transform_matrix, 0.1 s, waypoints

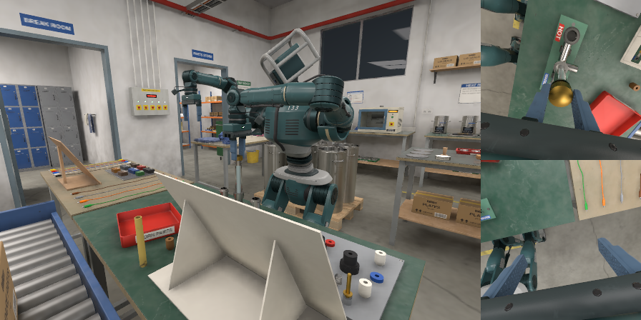R 285 -437 363, 0 0 -100, 0 -100 0, 110. L 393 1 235, 0 -1 -100, 100 10 0, 34. Base. Camera 984 591 395, -70 -68 -20, -70 72 -2
right matrix: 1.000 0.000 0.000 0.285 0.000 -1.000 0.000 -0.437 0.000 0.000 -1.000 0.363; gripper: 0.110
left matrix: -0.096 0.995 0.000 0.393 0.995 0.096 -0.009 0.001 -0.009 -0.001 -1.000 0.235; gripper: 0.034
base: 0.000 0.000 0.000

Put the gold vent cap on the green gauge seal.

left matrix: 0.004 1.000 -0.003 0.392 1.000 -0.004 -0.004 0.001 -0.004 -0.003 -1.000 0.234; gripper: 0.023
